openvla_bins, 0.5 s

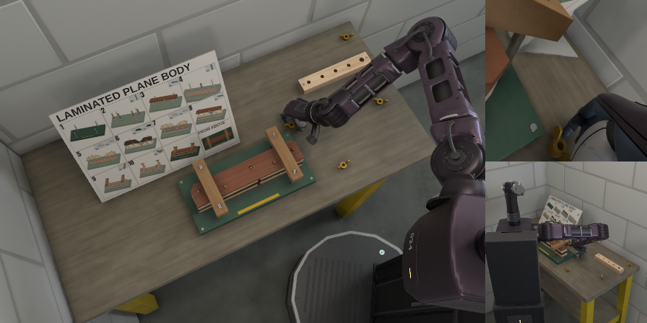R 142 -108 1285, -1 35 94, -79 -58 21, 19, tips 12 17 104, 12 61 105, 5 37 62, -9 34 56, -17 33 50. Base. Camera 1177, 1 -35 -94

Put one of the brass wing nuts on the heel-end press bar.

127 128 128 128 128 128 37 128 132 128 128 124 128 128 128 128 128 128 128 128 128 128 128 128 128
